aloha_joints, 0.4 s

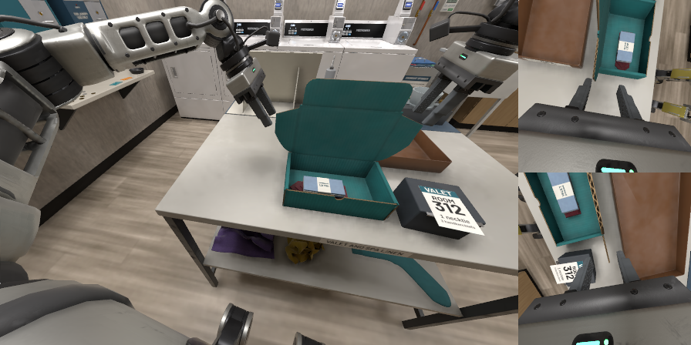R joints 105 26 -85 49 -81 100 -73, 589 -209 224, 6 15 -99, 99 14 8, 44. L joints 105 44 -94 84 -60 72 -47, 524 137 195, 12 -52 -85, -99 -10 -7, 46. Torso joints 317. Base. Camera 118 26 395, 69 23 -69, 32 -95 0
[1.841, 0.766, -1.645, 1.466, -1.049, 1.260, -0.814, 0.42, 1.825, 0.449, -1.478, 0.848, -1.415, 1.753, -1.270, 0.40, 0.317, 0.000, 0.000, 0.000]

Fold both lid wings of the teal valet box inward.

[1.806, 0.736, -1.625, 1.371, -1.027, 1.260, -0.888, 0.39, 1.826, 0.447, -1.478, 0.841, -1.416, 1.753, -1.274, 0.40, 0.317, 0.000, 0.000, 0.000]
